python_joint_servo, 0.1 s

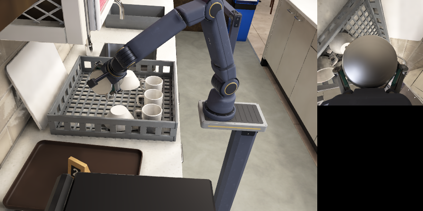R joints -22 18 5 102 129 -62 0, 561 53 238, 42 -54 -73, 64 -40 66, 88. Camera 372 943 806, -1 -80 -60, -100 -2 5
arm.servo_j([-0.384, 0.310, 0.090, 1.785, 2.245, -1.084, -0.001])
arm.gripper.move(0.088)

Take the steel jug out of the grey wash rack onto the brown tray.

arm.servo_j([-0.441, 0.341, 0.115, 1.752, 2.270, -1.141, -0.116])
arm.gripper.move(0.078)
